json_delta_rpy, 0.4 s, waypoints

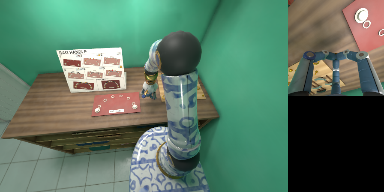R 446 61 67, 0 -1 -100, 88 48 0, 2, tips 0 -9 132, 8 4 132, -8 5 131. Base. Head -6 56. Camera 11 144 710, 56 -6 -82, -10 -99 0

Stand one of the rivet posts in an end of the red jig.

{"arm": {"position": {"x": -8.9, "y": 150.8, "z": -1.4}, "rotation": {"roll": 0.3, "pitch": -0.1, "yaw": 8.9}, "grip": 0.00, "thumb": {"thumb_x": 0.0, "thumb_y": 2.8, "thumb_z": -1.8}, "index": {"index_x": -4.1, "index_y": -2.4, "index_z": -2.9}, "middle": {"middle_x": 3.7, "middle_y": -2.1, "middle_z": -2.6}}}
